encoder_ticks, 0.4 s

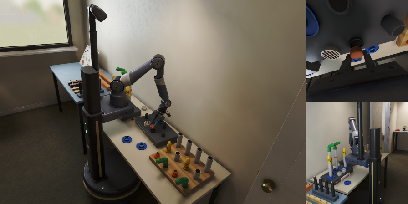R joints 44 58 100 -23 47 -18, 237 -256 115, -47 6 -88, -11 -99 -1, 38. Torso joints 585. Base. Camera -613 -1268 1085, 55 67 -49, 80 -60 8
2544,2713,3186,1791,2587,1839,38,585,0,0,2048

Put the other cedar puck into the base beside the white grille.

2543,2717,3183,1787,2585,1840,29,585,0,0,2048
